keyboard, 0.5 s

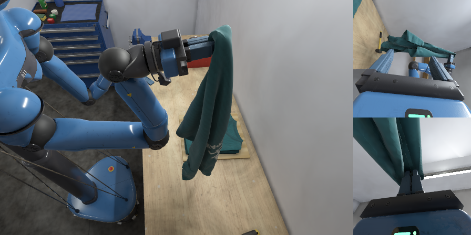R 94 249 373, 98 -18 13, -13 0 99, 7. L -110 660 726, 75 1 -66, 0 -100 0, 94. Base. Camera 1991, 2 81 58, 100 -3 0

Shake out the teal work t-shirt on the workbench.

R> d2 r24 s17 x1 B 0 1 0.0
